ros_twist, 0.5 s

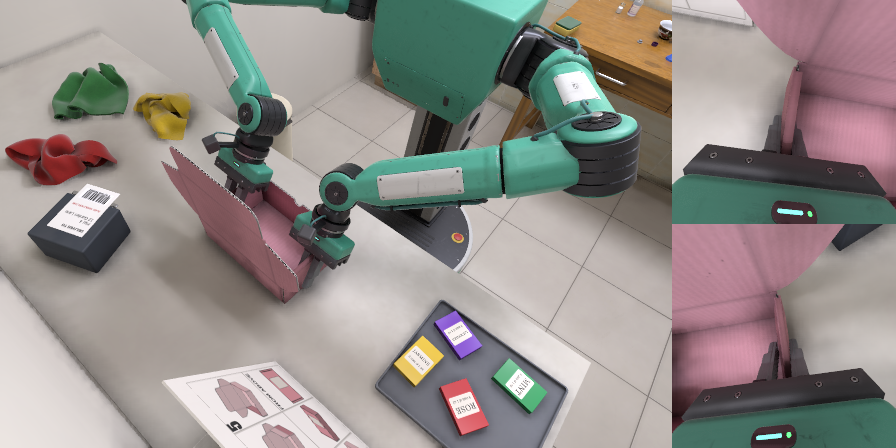R 680 -117 42, 52 -3 -85, -4 -100 1, 17. L 695 104 20, 47 -1 -88, -5 -100 -1, 9. Base. Camera 1008 375 737, -51 -34 -79, -63 78 6

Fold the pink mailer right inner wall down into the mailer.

right_twist: {linear: {x: -0.001, y: 0.000, z: -0.001}, angular: {x: 0.01, y: 0.00, z: 0.00}}
right_gripper: {position: 0.011}
left_twist: {linear: {x: 0.000, y: 0.000, z: 0.000}, angular: {x: 0.00, y: 0.00, z: 0.00}}
left_gripper: {position: 0.004}
cmd_vel: {linear: {x: 0.000, y: 0.000}, angular: {z: 0.000}}
